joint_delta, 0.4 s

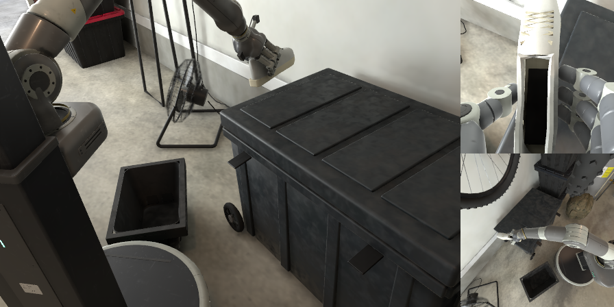R joints 23 53 -9 82 42 11 42, 769 -381 726, 54 -27 -80, -40 -91 3, 46, tips 0 -33 175, 30 34 178, 0 36 178, -30 38 178. Torso joints 611. Camera -567 -595 1273, 79 23 -57, 20 -97 -10

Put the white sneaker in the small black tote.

R509425598653515383472483t500520494i500488497m500488497r500486497
